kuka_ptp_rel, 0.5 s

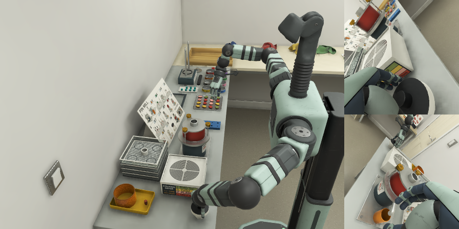R joints 146 86 40 92 76 -37 -147, 384 -426 266, 0 1 -100, 37 93 1, 35, tips 13 15 104, 20 63 106, 5 63 105, -8 34 56. L joints 94 58 43 108 14 -6 -116, 403 205 73, 0 0 -100, -33 94 0, 81, tips 13 11 103, 17 -87 105, 3 -89 105, -10 -90 102. Torso joints 817. Base. Camera 303 1048 1118, 19 -81 -55, -98 -20 -5

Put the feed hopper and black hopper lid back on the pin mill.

R: GRIP(35.1)
L: PTP_REL {A1 -1.21, A2 -0.65, A3 -0.21, A4 -1.07, A5 -1.14, A6 -0.07, A7 -0.37}
L: SET_thumb({thumb_x 0.0, thumb_y -3.1, thumb_z 0.4})
L: SET_index({index_x -0.1, index_y 1.9, index_z 0.0})
L: SET_middle({middle_x 0.0, middle_y 1.1, middle_z 0.0})
L: SET_ring({ring_x 0.2, ring_y 1.4, ring_z 0.4})
